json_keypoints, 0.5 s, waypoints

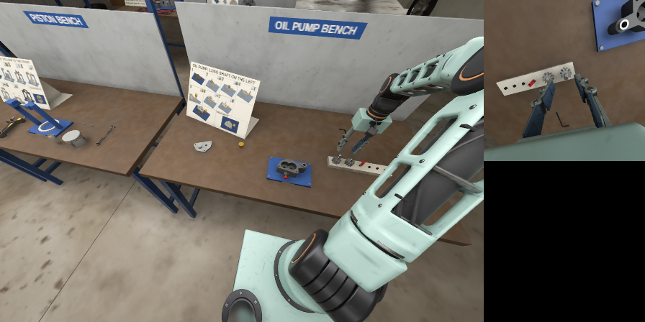R 538 -203 127, 0 -1 -100, 1 100 -1, 50. Base. Camera -9 151 671, 56 13 -82, 22 -98 0
{"arm": {"points": [537.4, -202.1, 247.2, 537.5, -237.6, 127.4, 538.0, -167.9, 127.0]}, "base": [0.0, 0.0, 0.000]}

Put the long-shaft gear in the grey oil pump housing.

{"arm": {"points": [539.5, -199.5, 199.4, 539.7, -222.5, 79.5, 540.0, -177.9, 79.3]}}
